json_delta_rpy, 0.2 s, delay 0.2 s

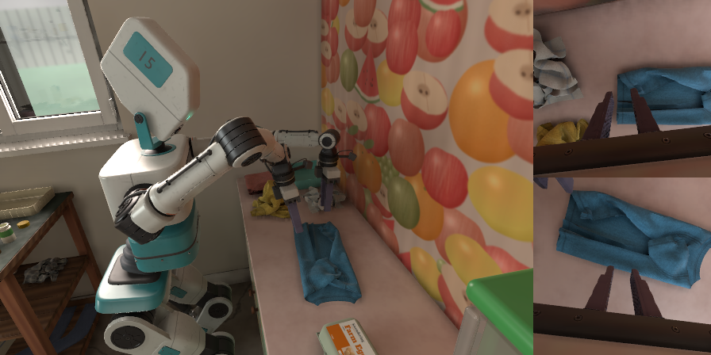R 463 -58 113, 18 -4 -98, 1 -100 5, 31. L 603 75 92, -6 -3 -100, 0 -100 3, 32. Base. Camera 279 -899 701, 10 90 -43, 99 -15 -8

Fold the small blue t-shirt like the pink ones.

{"right": {"position": {"x": 9.6, "y": 31.8, "z": -10.3}, "rotation": {"roll": -0.1, "pitch": 0.0, "yaw": -0.3}}, "left": {"position": {"x": 0.7, "y": -0.8, "z": -6.2}, "rotation": {"roll": 0.0, "pitch": 0.1, "yaw": -0.5}}}
